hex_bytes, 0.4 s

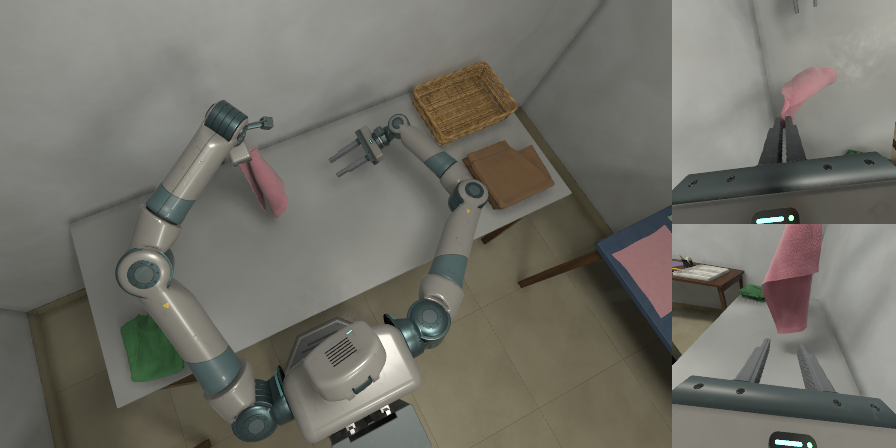R 35 1232 652, -82 42 -38, -42 0 91, 51. L -244 926 539, -15 94 31, 40 34 -85, 7. Base. Camera 1519, 3 94 33, 100 -3 0

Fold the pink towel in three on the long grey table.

80780C8148008008009A87E57F480E800800800F79807806801
